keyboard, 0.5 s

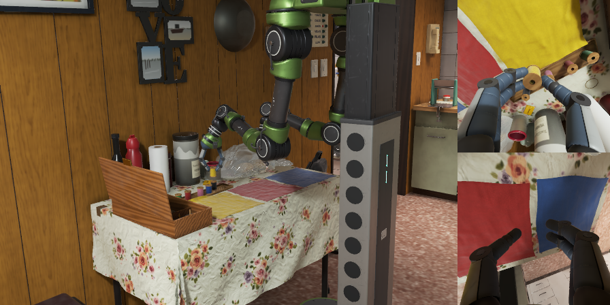R 181 529 2146, 22 95 22, 66 -31 68, 39, tips 0 -29 145, 12 27 147, -12 27 147. L -86 503 1936, 0 100 1, -99 0 -16, 19, tips 0 18 145, 12 -17 147, -12 -19 146. Base. Camera 647, -1 22 98, 100 3 0

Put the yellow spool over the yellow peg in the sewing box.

L> a26 f1 s108 q12 x15
